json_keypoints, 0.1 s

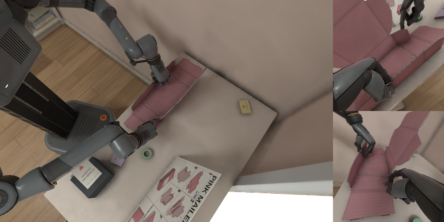R 573 -30 40, -26 27 -93, 77 64 -3, 0, tips 35 77 94, 30 110 120, 6 40 65, -13 37 60. L 568 219 36, -14 6 -99, -86 49 15, 0, tips 17 -29 123, 23 -43 122, 6 -42 121, -13 -48 121. Base. Camera 724 -257 878, -8 37 -92, 97 25 1
{"right": {"points": [603.7, -62.3, 151.4, 565.4, -36.7, 40.2, 580.7, -23.8, 39.7], "thumb": [35.4, 77.3, 94.5], "index": [29.6, 110.2, 120.2], "middle": [5.6, 40.2, 64.8], "ring": [-13.0, 37.5, 59.7]}, "left": {"points": [584.7, 211.5, 154.8, 559.8, 223.7, 37.7, 577.1, 214.0, 34.7], "thumb": [16.8, -29.2, 122.8], "index": [23.2, -43.2, 122.1], "middle": [5.6, -42.2, 121.4], "ring": [-12.6, -47.8, 121.3]}, "base": [0.0, 0.0, 0.000]}

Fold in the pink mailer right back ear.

{"right": {"points": [582.0, -28.5, 156.4, 551.1, -3.8, 42.6, 567.7, 7.4, 42.3], "thumb": [35.4, 77.6, 95.0], "index": [29.5, 110.4, 120.4], "middle": [5.6, 40.2, 64.7], "ring": [-12.8, 37.5, 59.6]}, "left": {"points": [584.4, 210.7, 150.7, 559.3, 222.9, 33.6, 577.0, 212.9, 30.6], "thumb": [20.6, -57.2, 112.8], "index": [22.2, -28.2, 113.7], "middle": [5.6, -37.1, 118.3], "ring": [-12.8, -47.8, 121.3]}, "base": [-0.1, 0.0, 0.000]}
